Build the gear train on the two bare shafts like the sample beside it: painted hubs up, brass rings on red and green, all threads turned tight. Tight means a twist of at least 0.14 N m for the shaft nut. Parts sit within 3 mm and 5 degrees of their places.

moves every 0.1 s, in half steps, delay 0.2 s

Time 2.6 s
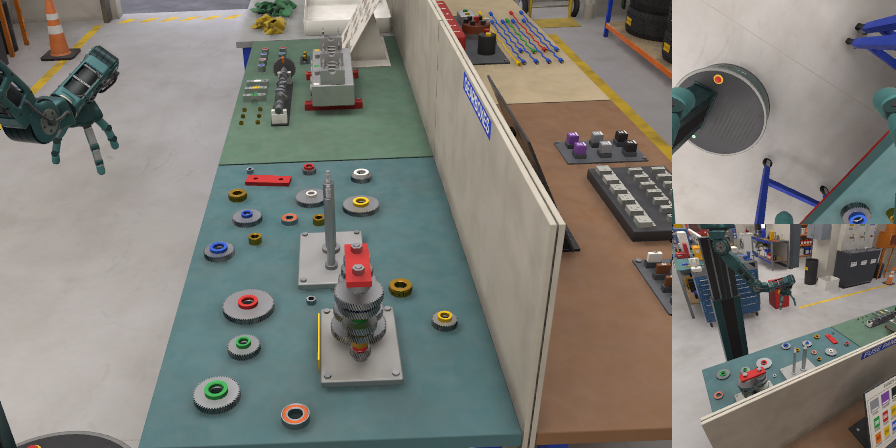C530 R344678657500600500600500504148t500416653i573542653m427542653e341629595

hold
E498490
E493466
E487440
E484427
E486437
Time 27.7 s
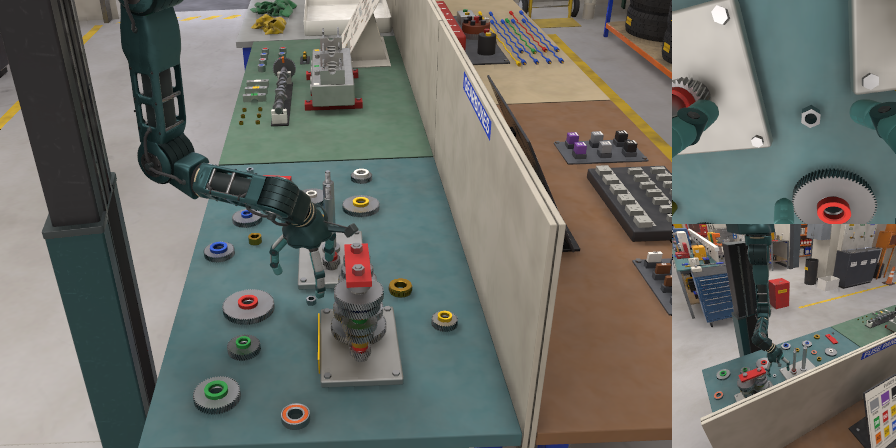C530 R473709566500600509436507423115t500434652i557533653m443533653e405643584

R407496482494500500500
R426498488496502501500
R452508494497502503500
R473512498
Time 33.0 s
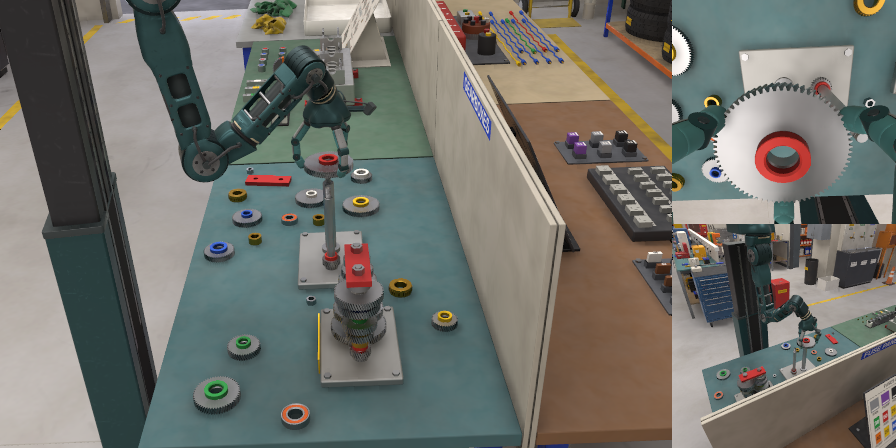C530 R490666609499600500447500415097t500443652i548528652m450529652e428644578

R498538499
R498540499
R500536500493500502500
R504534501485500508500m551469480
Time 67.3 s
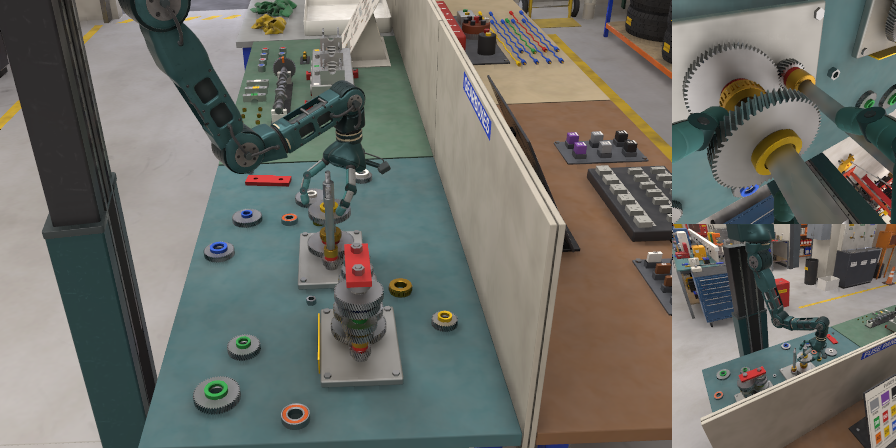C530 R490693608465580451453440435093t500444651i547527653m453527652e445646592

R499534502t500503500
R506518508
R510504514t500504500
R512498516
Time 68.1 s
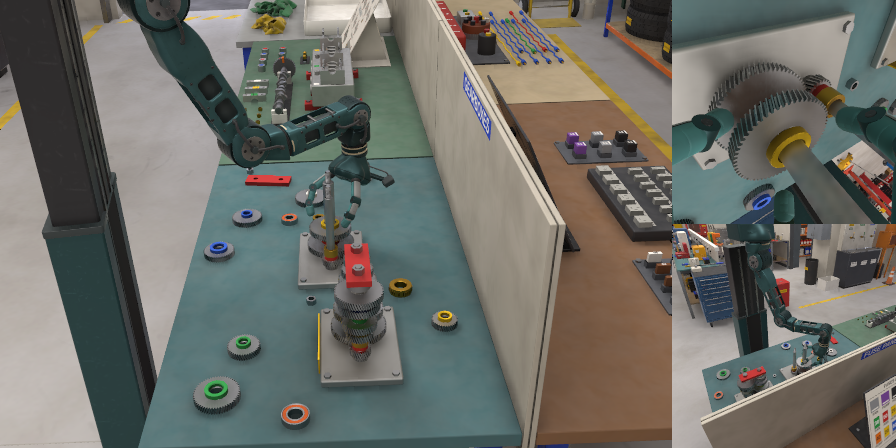C530 R492701612465580451453440435091t500447651i547527653m453527652e448644594

hold
R509482511t500503500i498499500m503498500
R521466521503500497500t500509500i493496500m508496500
R532468524514500490500t500512500i490494500m511494500
R538480518525500480500t500512500i490494500m510494500
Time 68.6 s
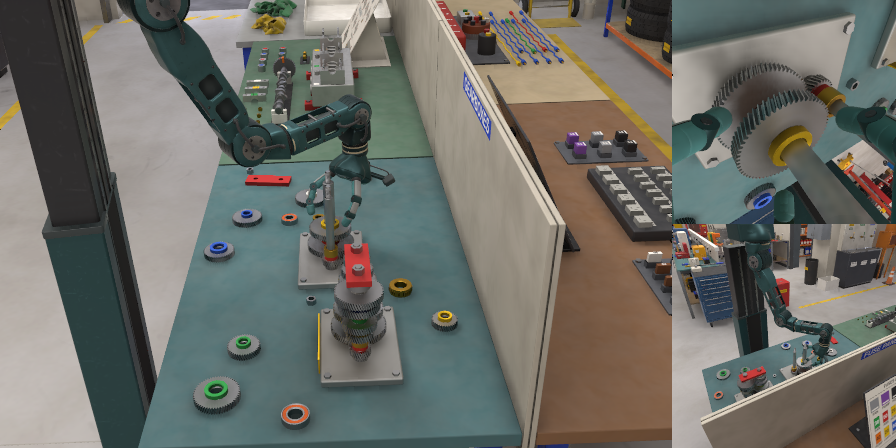C530 R494698614465580452453440435089t500447652i546527653m454526652e450643596

R545490503533502473500t500504500i495497500m505497500
R553498485539506468500t500517496i479488494m521488494
R564498463536514471500t500503500i497498500m503498500
R574498443530524478500t500511498i487492497m513493497
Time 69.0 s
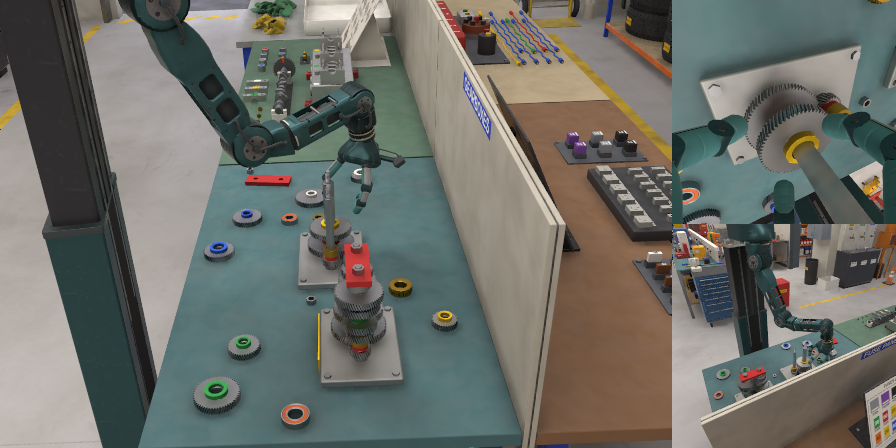C530 R503695617479593470444463426065t500459652i536521652m465520652e447646590

R577504425520532483500t500495502i506504503m493504503
R570512413510534488500i505503501
R559516403505534491500
R548518396502532492500
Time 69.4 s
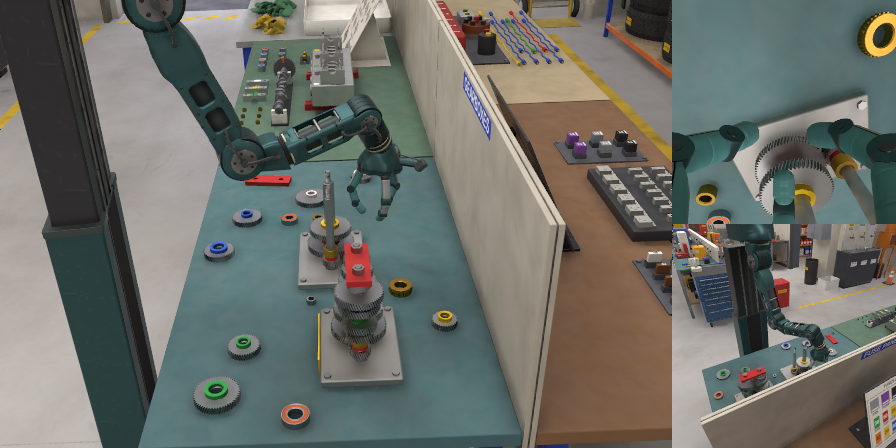C530 R519696604491599491426487434048t500466652i528516652m473516651e449646582

R539518393501530496500
R533518391498528499500
R526516393493526502500
R518514401490524505500
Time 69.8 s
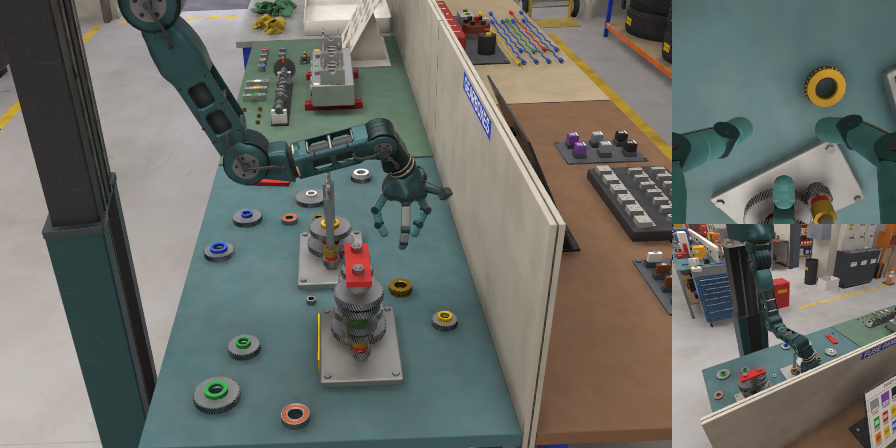C530 R530699581493600496412492453058t500463653i532519652m468519653e453644575

R511510424490518505500
R506504447492512506500
R502502473
hold
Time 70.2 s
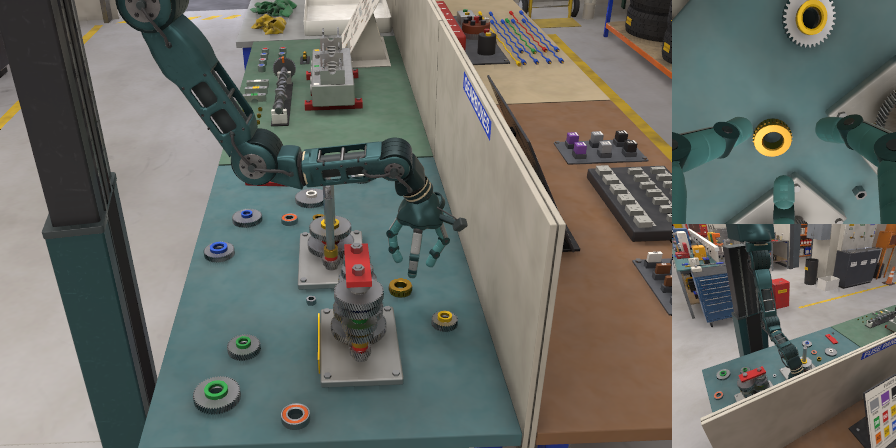C530 R533702561488599491406486468058t500463653i532519652m468519653e459641570

hold
hold
hold
hold
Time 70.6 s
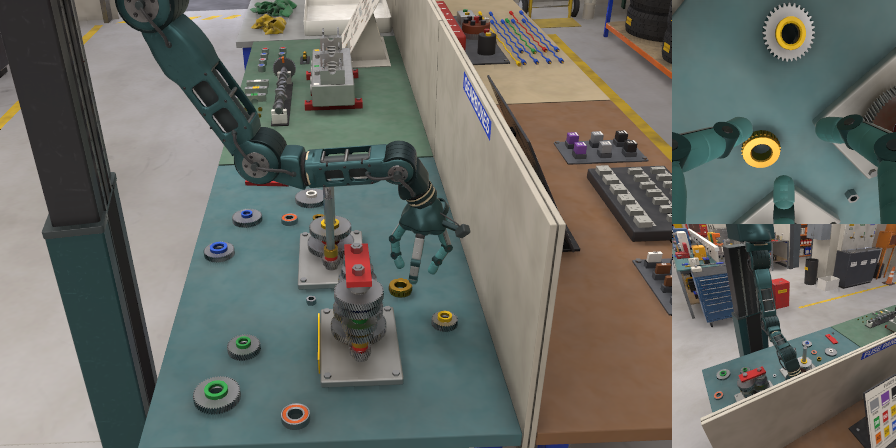C530 R533702559487599490406485470058t500463653i532519652m468519653e459641569

R500510500e500510500
R500524500e500526500
R500534500e500536500
R500532500e500534500
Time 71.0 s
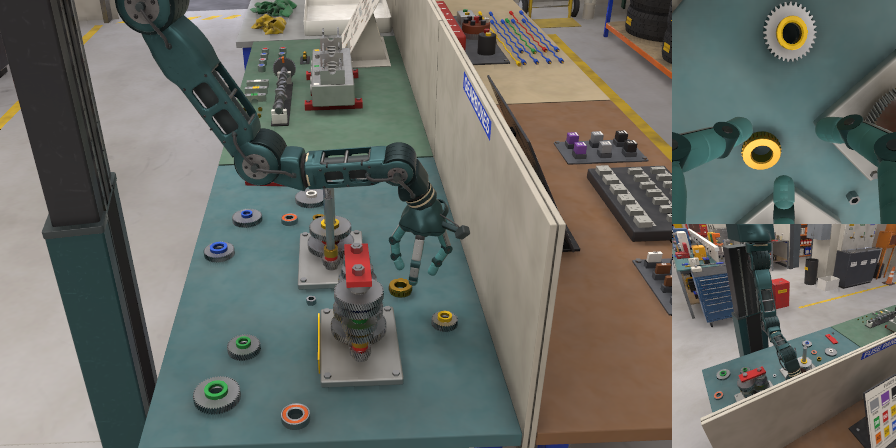C530 R533705559487599490406484470058t500463653i532519652m468519653e459644569

R500522500e500522500
hold
hold
hold
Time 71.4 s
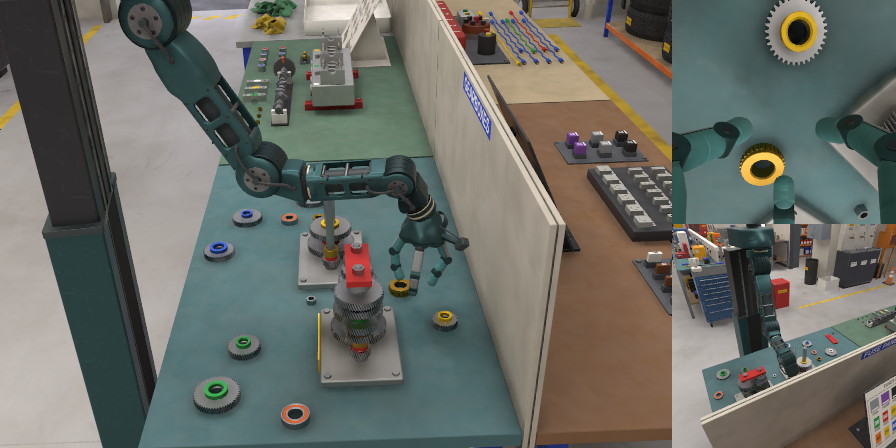C530 R533710559487599490406484470058t500463653i532519652m468519653e459649569

hold
R500500500
R504498493504504495500
R512498483508508488500
R525496466511512485500
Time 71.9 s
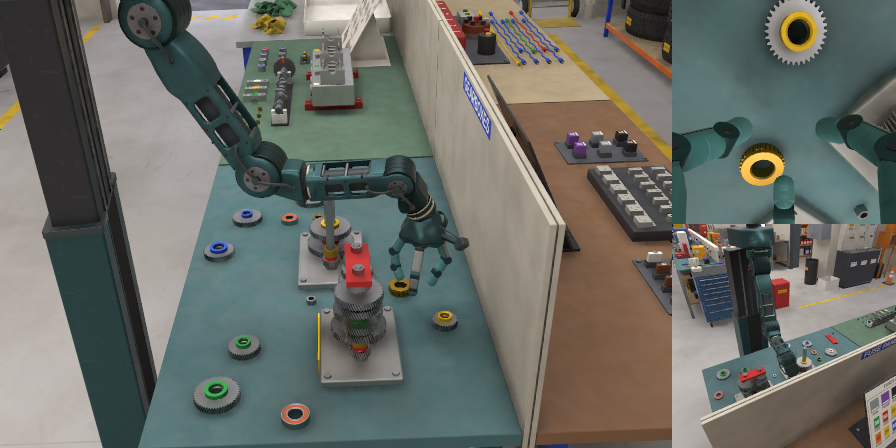C530 R534710559488599491405486471058t500463653i532519652m468519653e459649569

R540492443511518485500
R547492435508520488500
R544492438504518493500
R533498454501514496500
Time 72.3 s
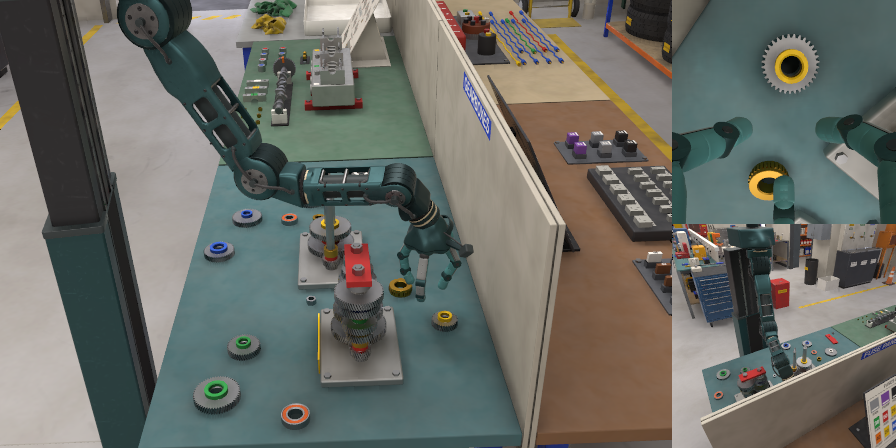C530 R540709550498600499402497480058t500463653i532519652m468519653e462646563

R516508474499508498500
R505510489498504499500
R501506496
hold
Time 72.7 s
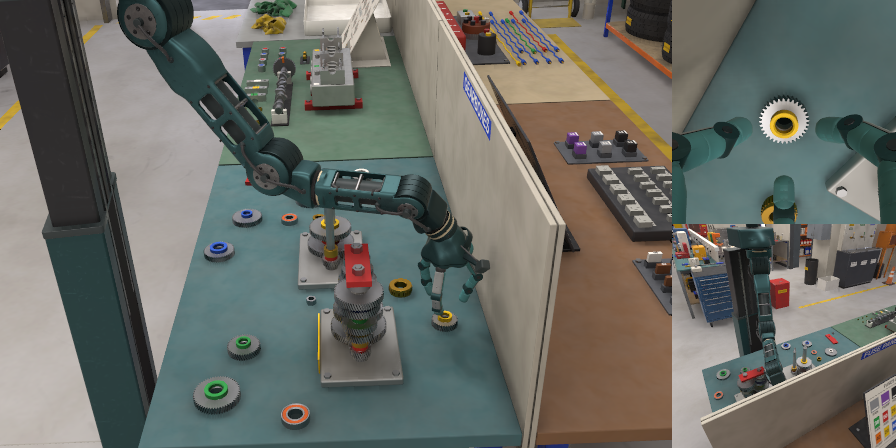C530 R546709542500600500401500489058t500463653i532519652m468519653e467642560

R500500500
hold
R499510502
R499526502
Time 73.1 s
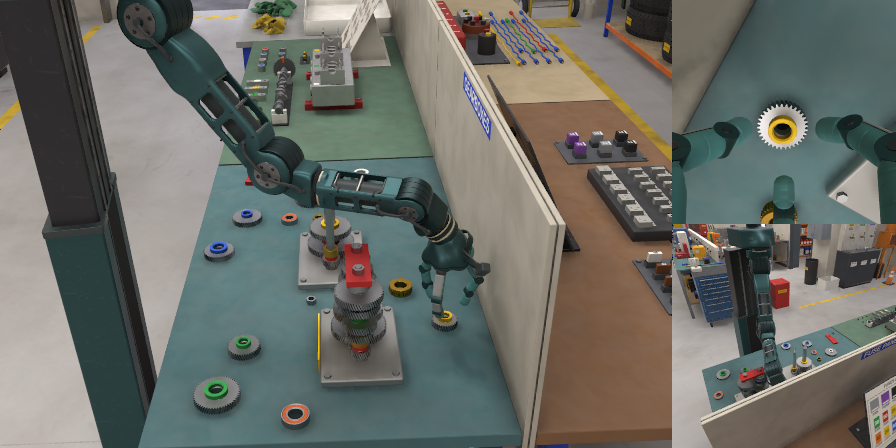C530 R546710541500600500401500489058t500463653i532519652m468519653e467642560

R502538501
R502542501
R502538501
R500526500
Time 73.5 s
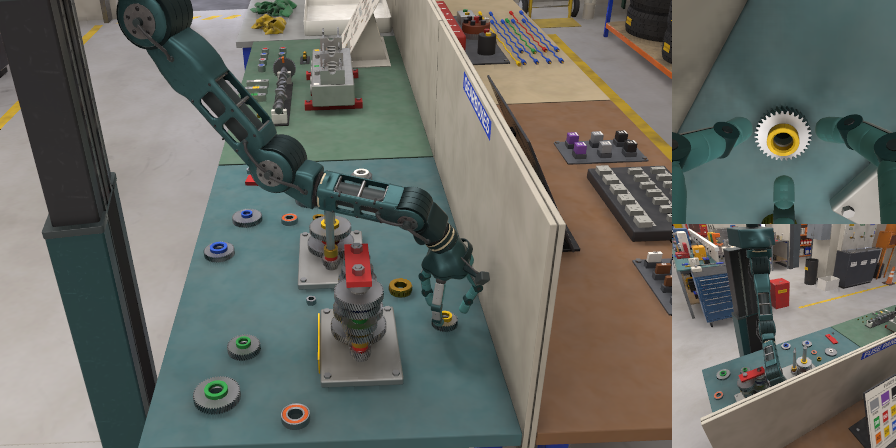C530 R546717541500600500401499489058t500463653i532519652m468519653e469640559

R500514500
hold
hold
hold
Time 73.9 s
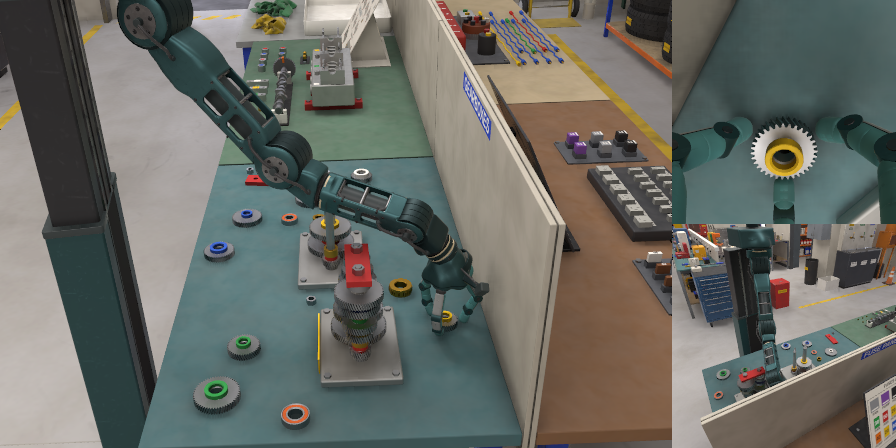C530 R547721541500600500401500489058t500463653i532519652m468519653e471639558

Rt500506500i496498501m505497500
Rt500512500i491495501m510494500
Rt500512500i490494500m511494500
Rt500502499i497498499m503498499
Rt500504497i495497497m506497497
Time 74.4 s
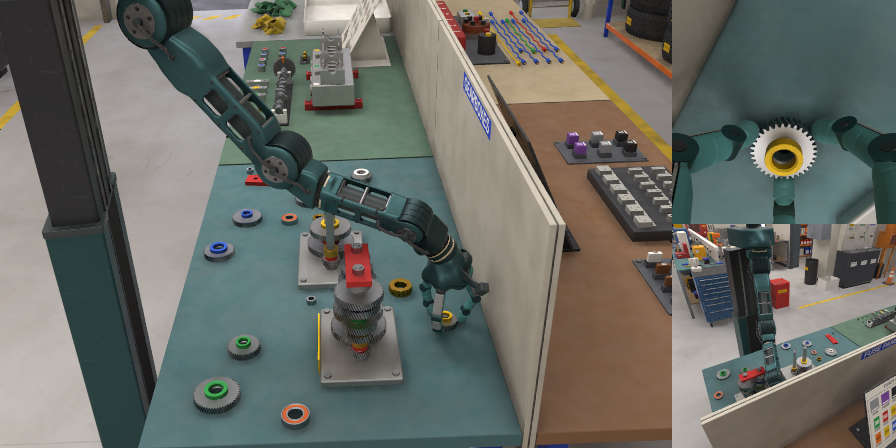C530 R547721541500600500401500489044t500471653i527516653m473515653e471639558

Rt500507496i491495495m510494495
Rt500508497i490494496
hold
hold
R500488500
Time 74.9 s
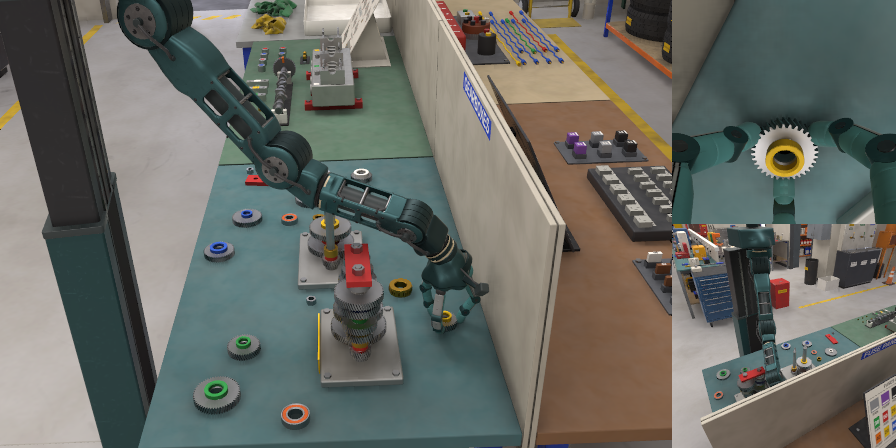C530 R546721541500600500401500489043t500471652i526515652m474515652e471639558

R498474501i491495497
R488470505501498498500
R476472511501496498500
R465478519500492500500
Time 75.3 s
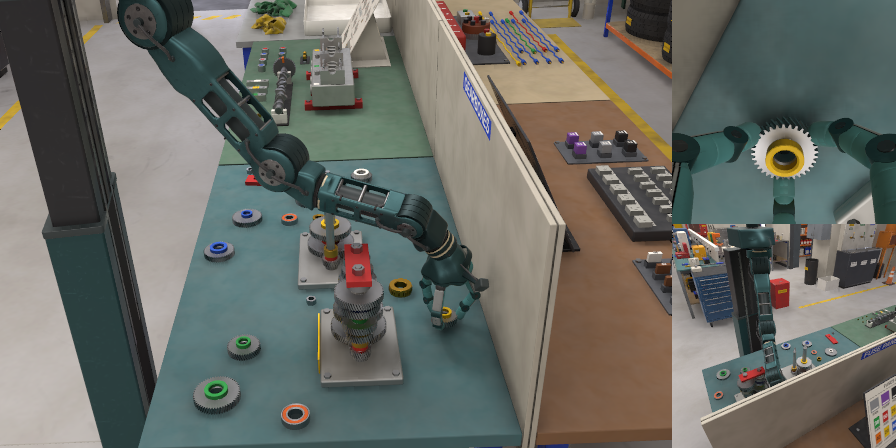C530 R546717542500600500401500489043t500471652i526515652m474515652e467642560

R461480526500490500500
R460472536499488502500
R458460544499484502500
R451452552500480500500
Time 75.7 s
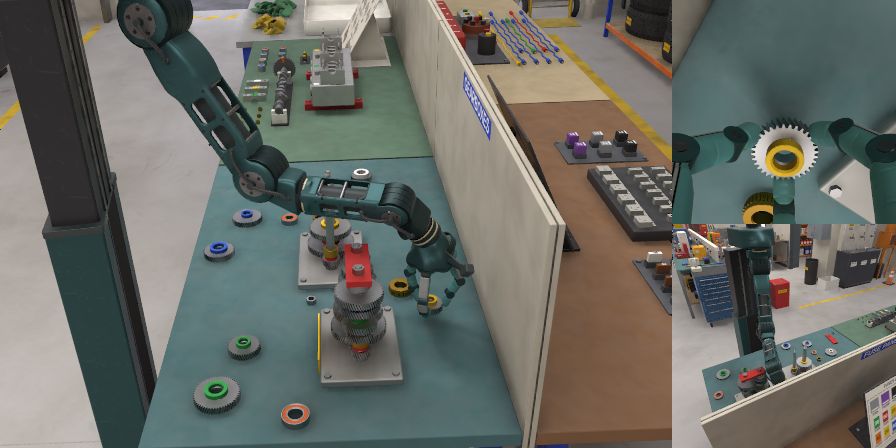C530 R537712548500600500402500482043t500471652i526515652m474515652e457649564

R445448557502480501500
R443446558502480501500
R446450555500480500500
R456462543499484502500
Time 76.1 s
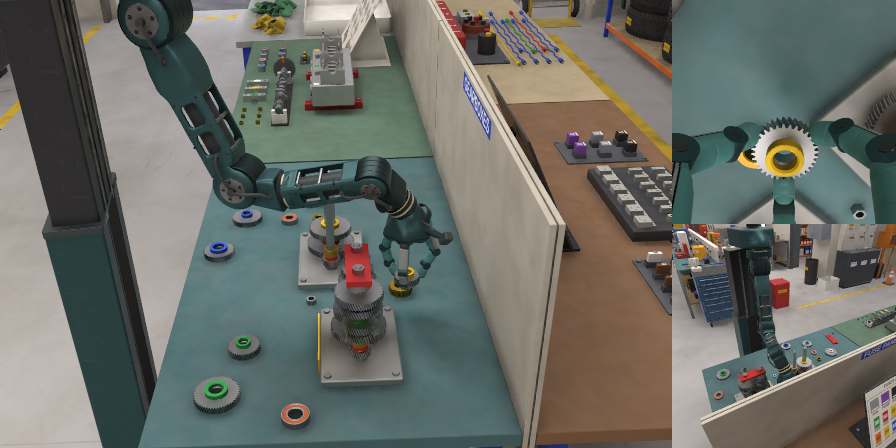C530 R526701559501600500406501467043t500471652i526515652m474515652e445655569

R470472529501490502500
R485486514
R496496505502498501500m509493496
Rm509493496
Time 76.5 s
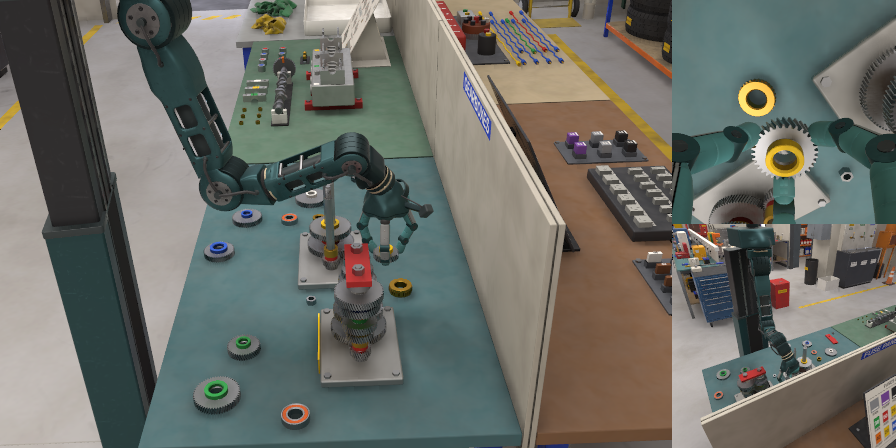C530 R518695566500600500409500460043t500471652i526515652m474515652e440656571

Rm509493496
R500496500m509493497
R500488500m509493497e502490501
R502472501m509493497e502474501
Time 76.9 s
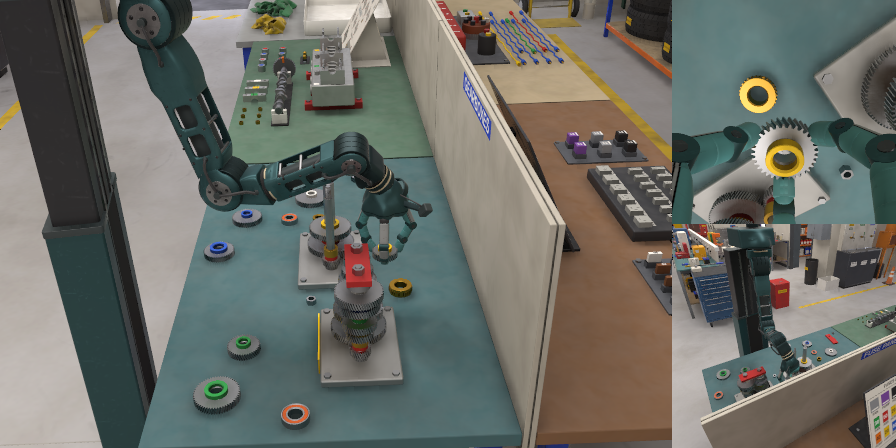C530 R518695566500600500409500459043t500471652i526515652m474515652e440656571

R502458499m509493496e502462501
R500450500m509493496e502458499
R498450499m509493496e502458501
R498456499m509493496e500458500
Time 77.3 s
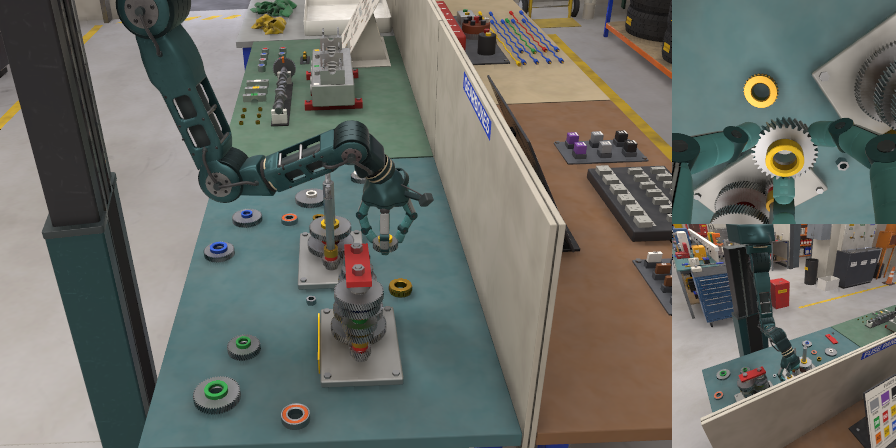C530 R519686566500600500409500459043t500471652i526515652m474515652e441649571

R500470500m509493496e498460501
R500486500m509493496e498476501
Rm509493496
Rm509492496
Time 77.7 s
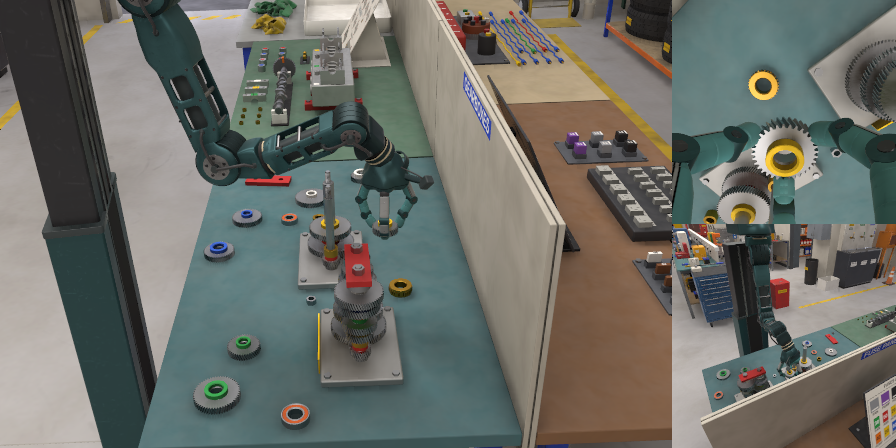C530 R518680566500600500409500459043t500471652i526515652m474515652e440641571

R500498500m509492496
Rm509492496
R497496503m509492496
R485484514498496499500m509492496
R471472527498490499500m508492496
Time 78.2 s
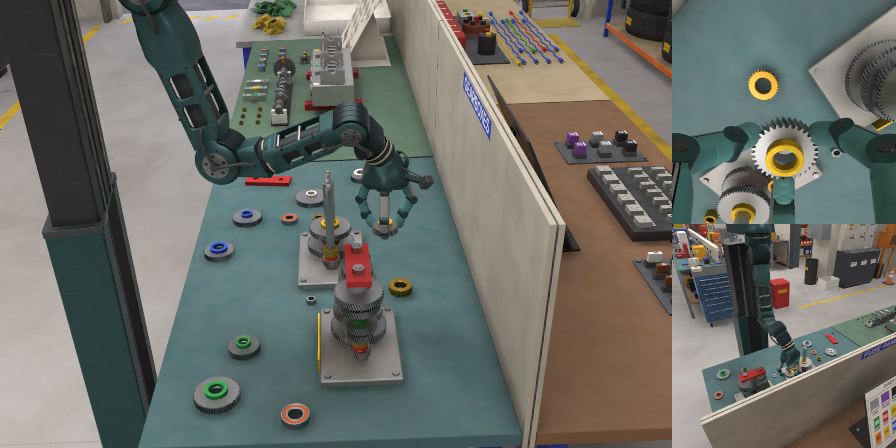C530 R518680566500600500409500459043t500471652i526515652m474515652e440642571

R454458542500484500500i492494497m508492496
R439448555499480502500i492494497m508492496
R432442559499478502500i492494497m508492496
R432442559500478500500i492494497m508492496
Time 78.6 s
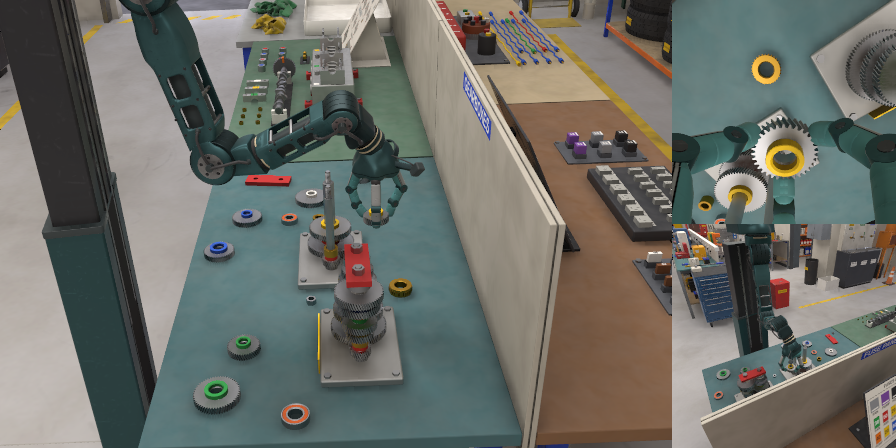C530 R511673573501600500413500451043t500471652i526515652m474515652e435643574

R433454557502478501500i492494497m508492496
R438470554501480502500i492494497m508492496
R452488542501486502500i492494497m508492496
R467502527501490502500i492494497m508492496
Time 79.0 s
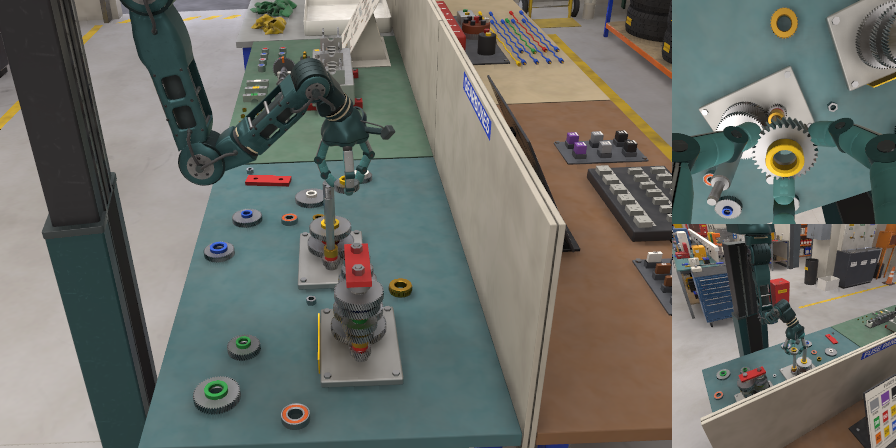C530 R496662586501600499422500437043t500471652i526515652m474515652e428644576

R483504514i492494497m508492496
Ri492494497m508492496
Ri492494497m508492496
Ri492494497m508492496
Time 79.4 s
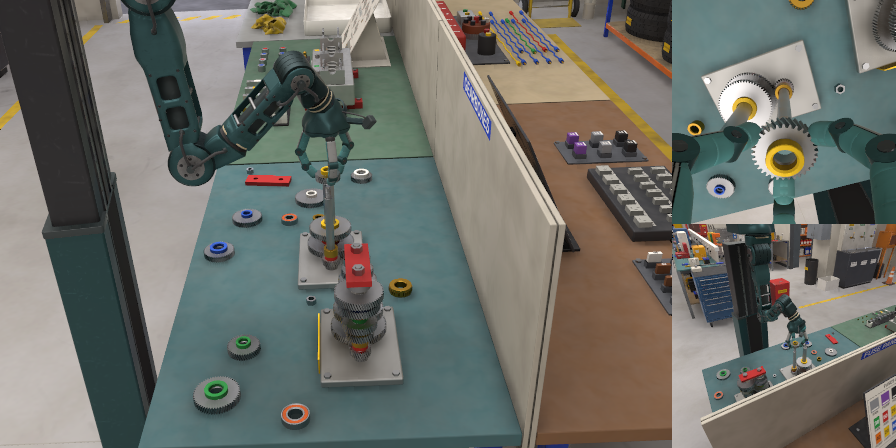C530 R490662591500600500426500433043t500471652i526515652m474515651e425644576

R500502500i492494497m508492497
R500516500i492494497m508492497
R500530500m508492497
R498538499i492494497m508492496
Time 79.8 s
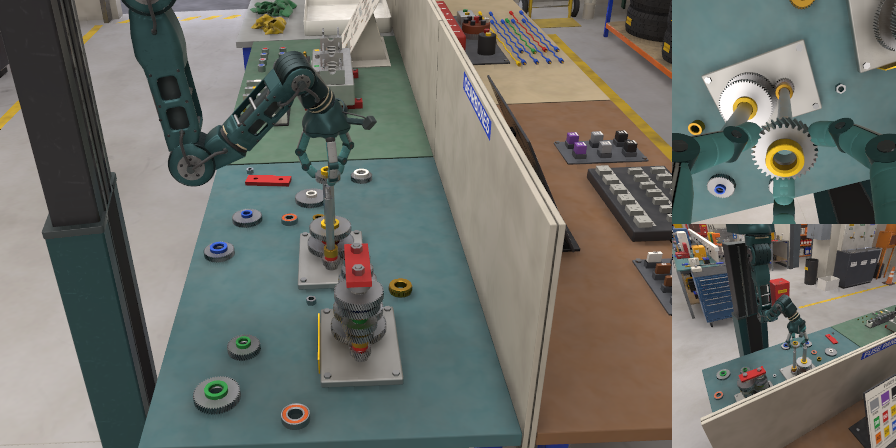C530 R490663591500600500426500433043t500471652i526515652m474515652e424645576

R498540499i492494497m508491496
R500540500i492494497m508491496
R500540500i492494497m508492496
R500538500504500501500i492494497m508491496
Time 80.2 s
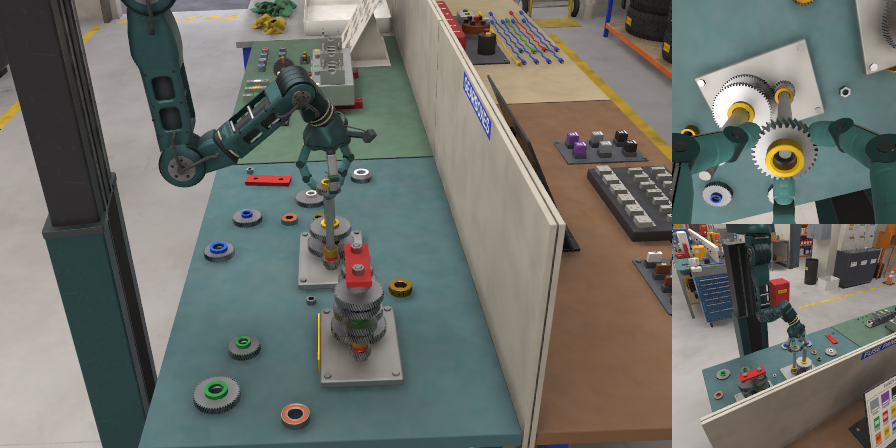C530 R490673591500600500426500433043t500471652i526515652m474515652e419645576

R501534498510500501500m508491497
R501526496518500503500m508491497
R501520496525500506500i492494498m508491497
R501518496529500507500i493495497m509491496
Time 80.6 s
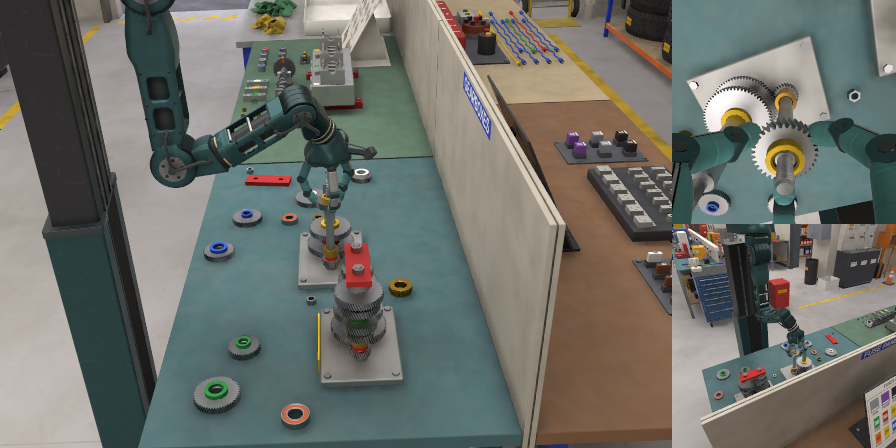C530 R490679591499600505426502433043t500471652i526515652m474515652e416645576

R501518496531500507500i493495498m509491496
R503520497532500505500t500508497i493495497m509491496
R503520497532500505500i493494498m509491496
R501520496531500507500i492494498m509491496
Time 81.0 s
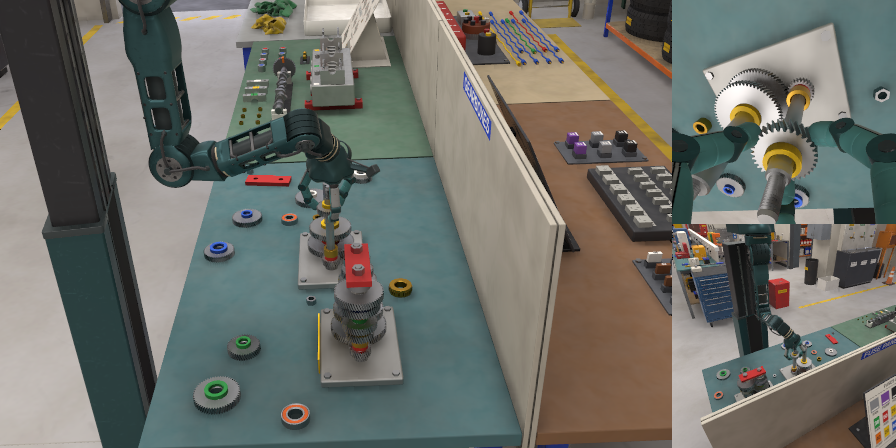C530 R490683591494596527426513434044t500471652i527515651m474515652e418645576

R501520496529500507500i492494498m509491496
R502520494525500506500i496496499m508491496
R502524494518500503500i499498500m509490496
R501542496508500502500i501499500m509490496
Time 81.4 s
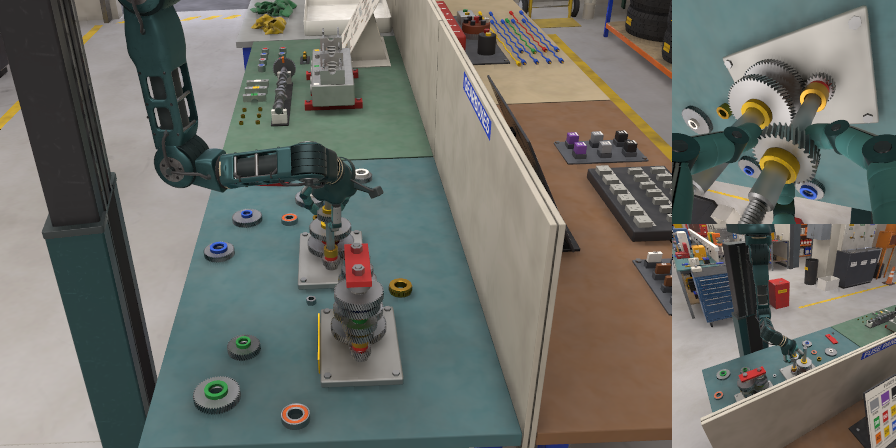C530 R490688591489586550425526440038t500472651i521512650m474515652e421645574

R501560496t500505498i499499499m506493497
R501556496500502500500t500502499m502498499
R501542496t500499500i501500500m499500500
R501522496t500499500i502501501m499501500
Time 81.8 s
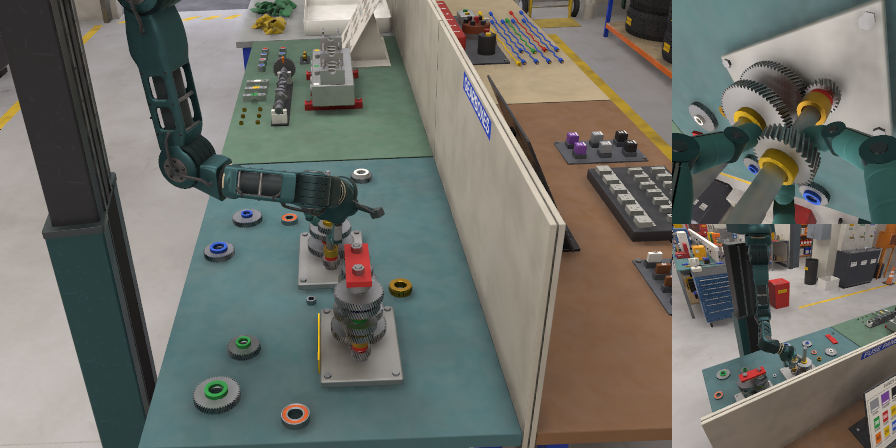C530 R490698591488583554424527441038t500471651i520512650m474515652e423645573

R501506496498498499500t500498500i503502501m499501500
Rt500498500i503502500m498501500
R499500498t500494500i507504500m496503500
Rt500493500i512507501m493504500
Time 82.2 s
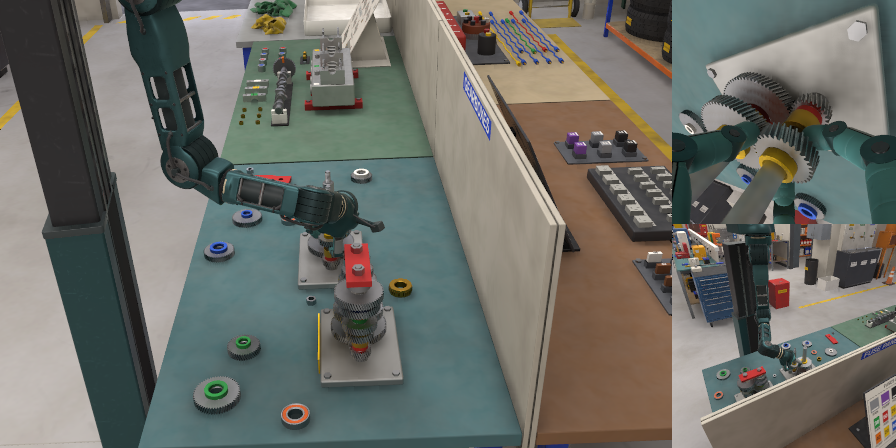C530 R490702590488584554424527441044t500469652i522513651m471517652e424644573

R501502498i513507501m495503500
Rt500497501i510506501m498501500
Ri504502501
Ri499499500
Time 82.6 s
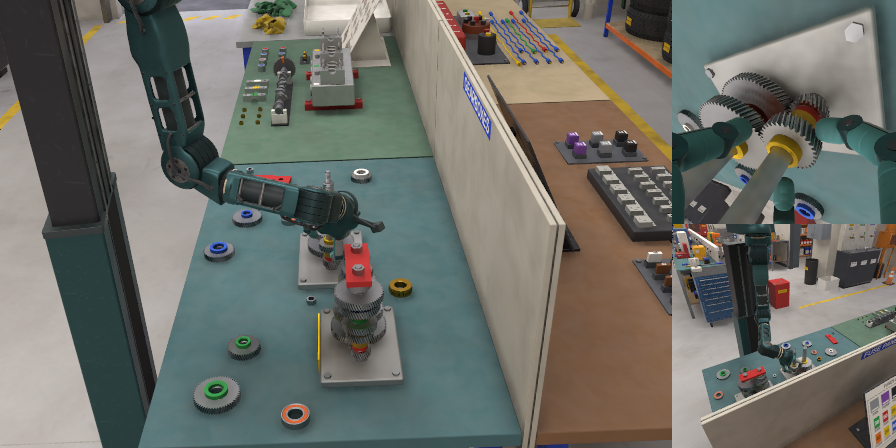C530 R490702590488584553424527441064t500461652i536521652m466520652e424644573

Ri497498500
hold
hold
R502480486t500494500i504502500m495503500
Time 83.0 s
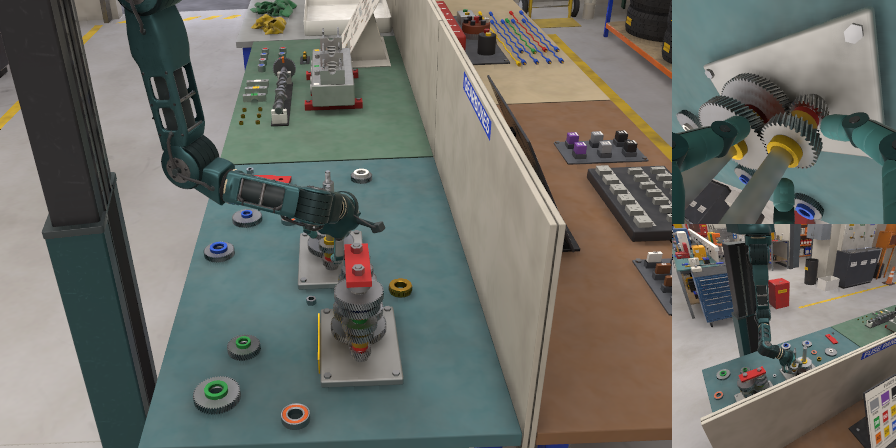C530 R490702590488584553424527441063t500461653i535520652m466520652e424644573

R502464471498500499500t500488500i509505500m490506500
R494464456487502496500t500487500i511506500m488507500
R481472444475502494500m492505500
R461486430463502491500
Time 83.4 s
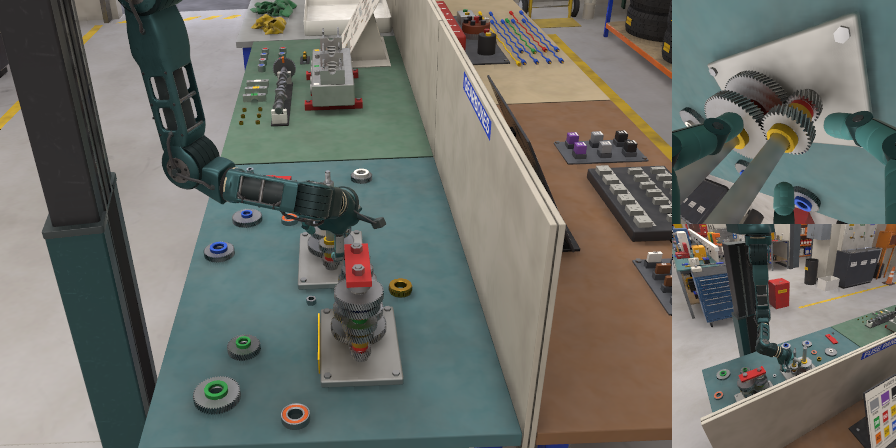C530 R490696584490586550424526440082t500450653i542524652m457525652e423645573

R445496419455502490500
R436498414459504492500
R436496409468506495500
R436498407476506497500
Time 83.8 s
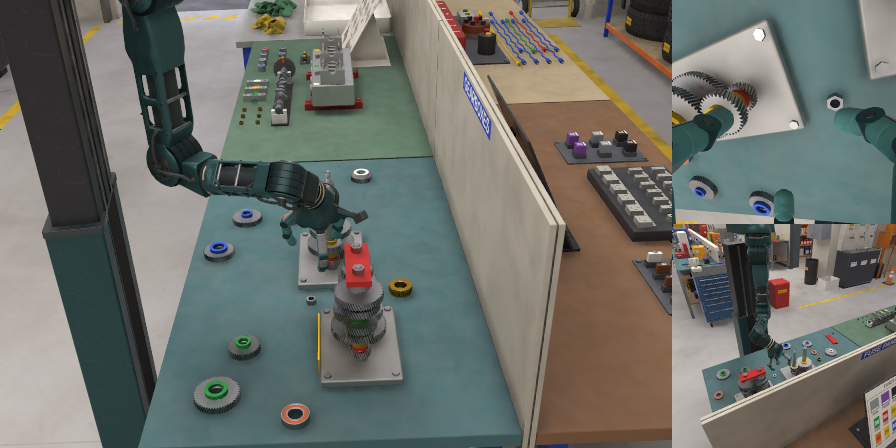C530 R480694566497597523424513436090t500447653i546527652m454527652e413645579

R439504404479506500500
R442510403485508502500
R444512403489508501500
R444514402491510502500
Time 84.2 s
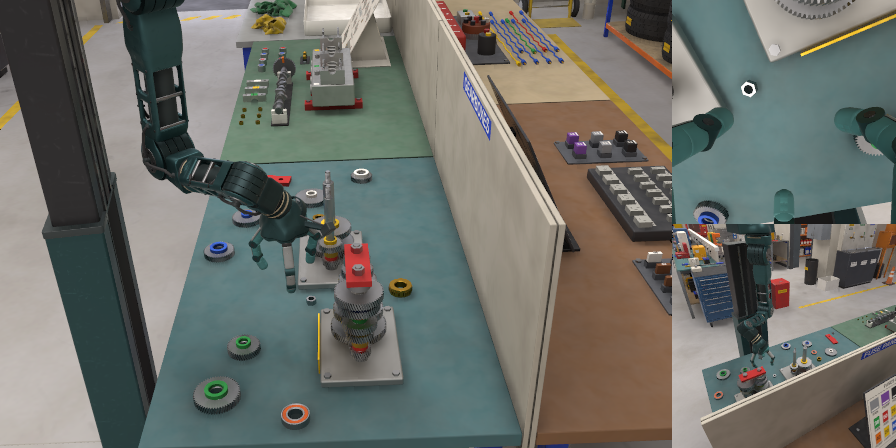C530 R466695545500600508421505439090t500447653i546527652m454527652e413644582

R447518400493512502500
R449522401495512503500
R447524400495514503500
R449526401496516501500
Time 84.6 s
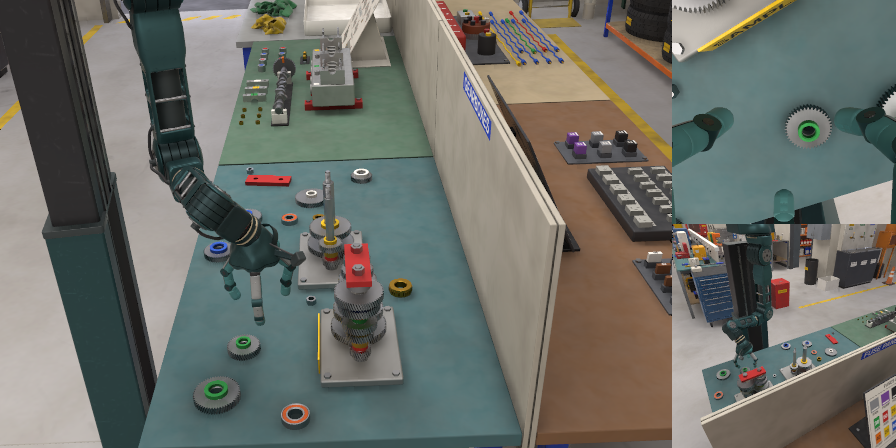C530 R454699524500600504416502446090t500447653i546527652m454527652e418645574

R451530401496516501500
R451528406496516501500
R457526416496516501500
R470526441496512501500
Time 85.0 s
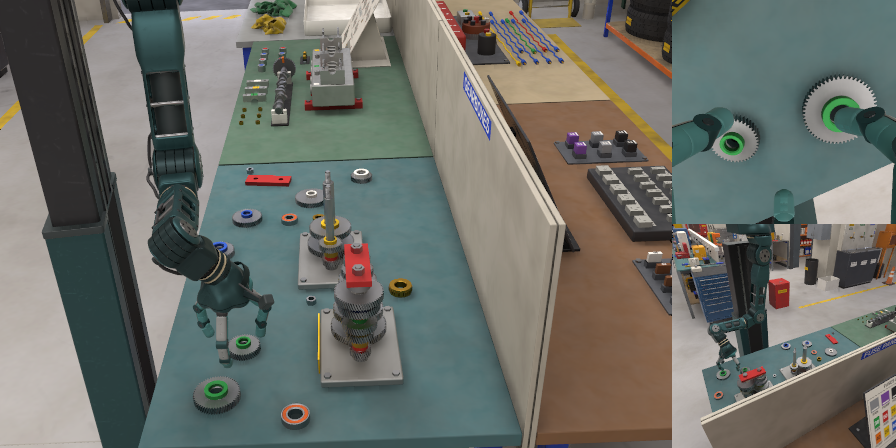C530 R443705502500600501410501457090t500447653i546527652m454527652e419643559

R483526466498506501500
R492516485
hold
hold
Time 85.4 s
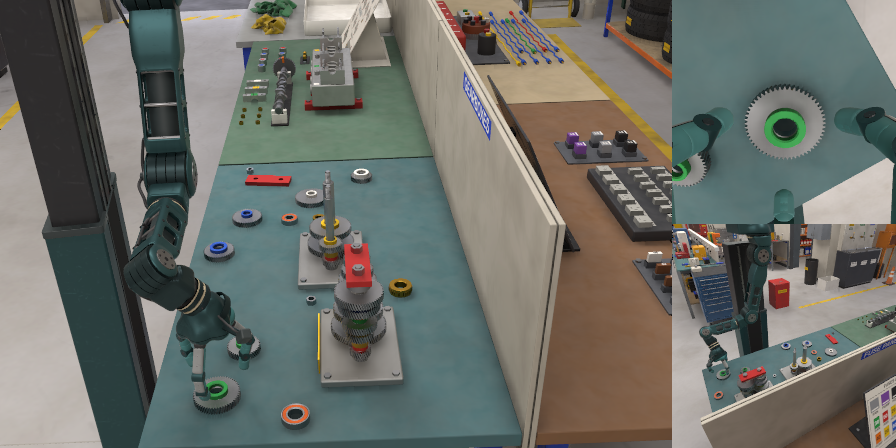C530 R438710493500600500407500462090t500447653i546527652m454527652e419641551

R501516502
R501532502
R502540501
R502542501
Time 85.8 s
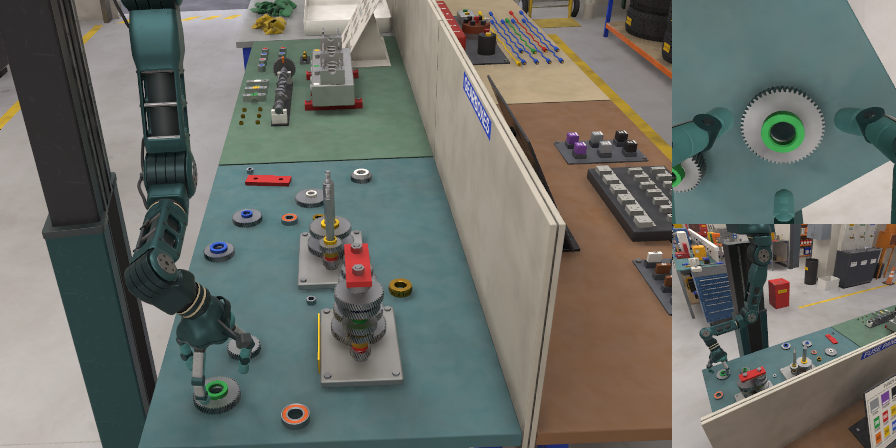C530 R438713493500600500407500462090t500447653i546527652m454527652e419641551

R500534500
R500522500
R500510500
hold
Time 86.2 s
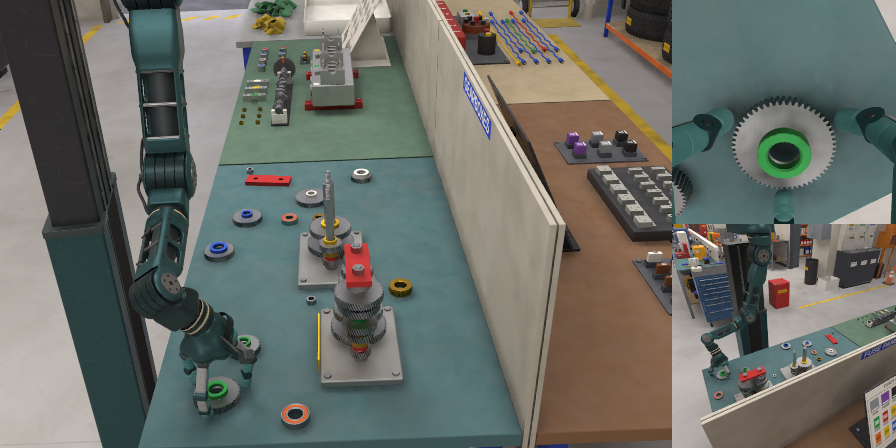C530 R439721493500600500407500462090t500447653i546527652m454527652e419640549

Rt500503500i497498500m503498500
Rt500508500i492496500m507496500
Rt500512500i489494500m511494500
Rt500503500i498499500m503498500
Rt500511497i485492497m514492497
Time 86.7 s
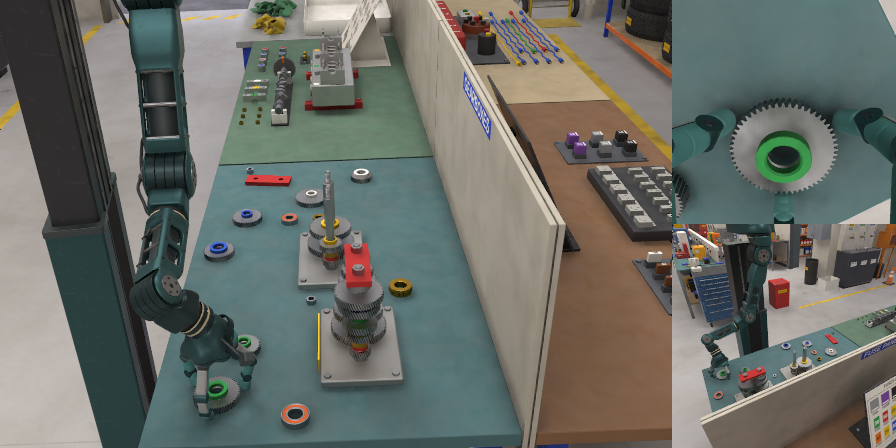C530 R438721493500600500408500462081t500452653i542524652m457525652e419640549

Rt500527492i466480487m533481488
Rt500541484i451472473m548472474
Rt500541483i452472472m548472473
hold
Rm547473474
Rt500540484
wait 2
R505482506
R511464512
